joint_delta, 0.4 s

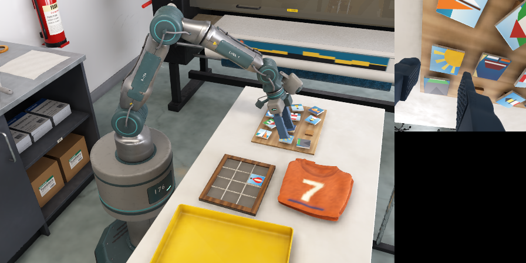R joints -34 20 102 -2 35 21, 542 340 62, 33 20 -92, -27 96 11, 55. Torso joints 17. Base. Camera 1067 -803 915, -53 62 -58, 78 63 -4

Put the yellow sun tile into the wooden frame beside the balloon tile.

R500516508500476500500 B500500500
